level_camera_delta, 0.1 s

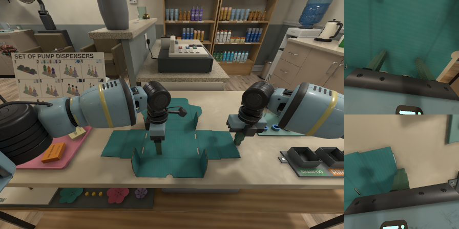R 256 411 348, 1 100 0, 100 -1 -2, 0. L -47 410 345, 0 100 0, -1 0 -100, 80. Base. Camera 1225, 0 62 78, 100 0 0

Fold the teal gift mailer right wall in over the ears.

R494486500500499505501 L500513500501500500501 B500500500
